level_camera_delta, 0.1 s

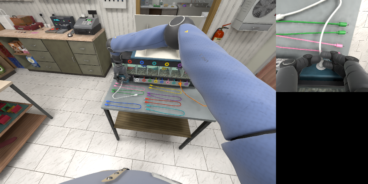R -152 641 745, 1 99 10, -99 0 16, 0, tips 0 -14 160, 15 4 160, -15 12 162. Base. Camera 704, 0 73 68, 100 0 0

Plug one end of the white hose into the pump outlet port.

R500500500500500500517t500492498i500517499m500508498 B500500500
